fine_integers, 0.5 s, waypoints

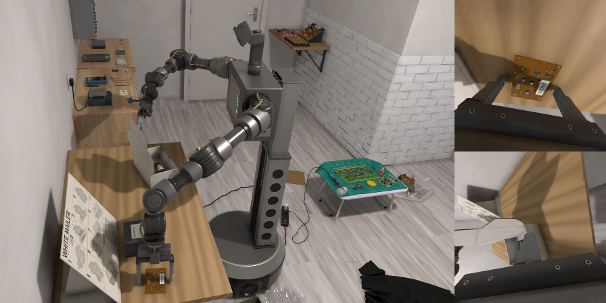R 599 -126 147, 31 71 -63, 16 -69 -70, 0. L 533 744 19, 1 34 -94, -100 4 0, 99. Base. Camera 531 1668 1139, -19 -82 -53, -98 18 8
59924,-12605,14741,-22918,-253,-4524,0,53309,74364,1881,-19922,20680,3528,9901,0,0,0

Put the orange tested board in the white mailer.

59929,-12623,14727,-22916,-254,-4522,0,53370,74358,1750,-19818,20748,3488,7002,-14,0,3
